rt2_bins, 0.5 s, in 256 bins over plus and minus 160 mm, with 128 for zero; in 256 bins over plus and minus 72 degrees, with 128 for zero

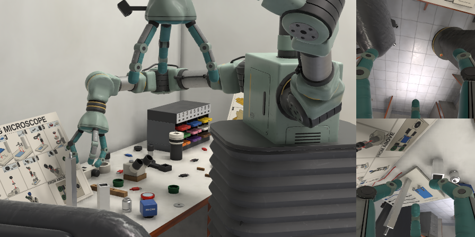R 553 -233 153, 18 37 -91, -93 37 -3, 58, tips 0 -37 146, 32 18 147, -32 18 147. L 427 422 505, -1 0 -100, 0 -100 0, 142, tips 0 82 147, 71 -41 147, -71 -41 147. Base. Camera 613 1430 638, -19 -96 -21, -98 19 2

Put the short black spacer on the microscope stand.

0 128 128 128 128 128 128 151 128 128 128 128 128 128 128 128 128 128 128 128 128 128 128 0 128 128 128 128 128 128 128 128 128 109 116 107
